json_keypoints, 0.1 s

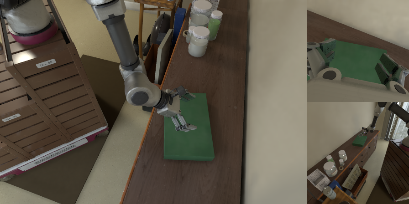R 666 -689 749, 70 -35 -62, -53 -84 -12, 112. Camera 353 -948 1386, 28 49 -83, 88 -48 1
{"arm": {"points": [581.6, -646.7, 823.9, 700.3, -633.1, 757.1, 630.9, -744.2, 741.5]}}

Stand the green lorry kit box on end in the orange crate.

{"arm": {"points": [614.4, -664.1, 797.2, 730.9, -641.0, 729.1, 677.8, -761.7, 725.1]}}
